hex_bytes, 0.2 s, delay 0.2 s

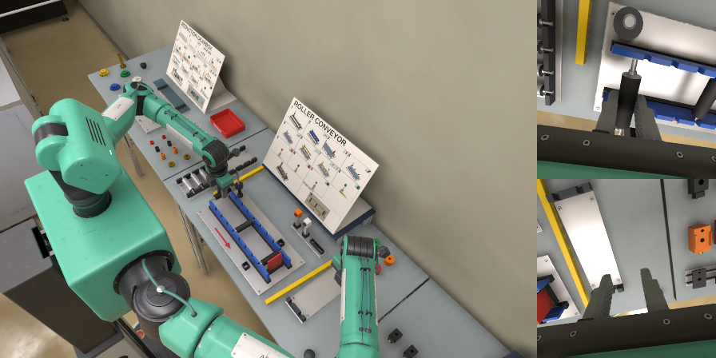R 208 1039 455, -1 100 -1, 53 -1 -85, 36. L -189 1106 856, -1 100 0, 63 0 -78, 21. Base. Camera 1217, -1 77 64, 100 1 0

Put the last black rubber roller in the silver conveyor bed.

7FA7FA7FB800800800AC57F880D815800800800FFF800800800
